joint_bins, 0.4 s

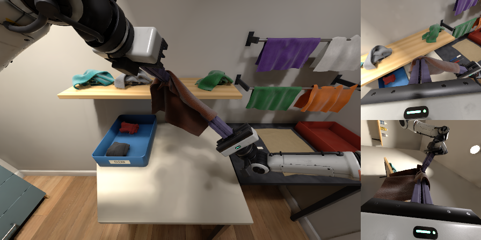R joints 83 51 -122 103 67 71 106, 482 -82 352, 32 75 58, -9 -58 81, 3. L joints 102 34 -63 115 -111 88 56, 519 49 460, 73 -32 -61, -40 -92 0, 4. Torso joints 395. Base. Head 0 38. Camera 156 0 577, 79 0 -61, 0 -100 0

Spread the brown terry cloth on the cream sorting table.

145 140 124 118 105 111 119 2 118 135 127 129 129 117 113 5 128 128 128 128 128 128
